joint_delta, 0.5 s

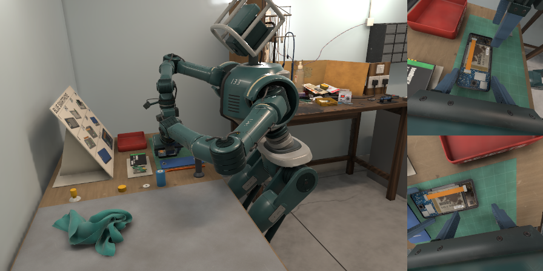R joints 108 39 -106 122 -80 79 -101, 360 -121 45, -1 -1 -100, 2 -100 0, 73. L joints 71 44 -81 117 -88 49 -24, 389 5 18, 1 -71 -70, -100 -1 0, 73. Torso joints 260. Base. Camera 499 1144 480, -21 -92 -33, -97 24 -4

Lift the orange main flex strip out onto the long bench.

R475368512346512493479537 L499499497500493500501490 B500500500
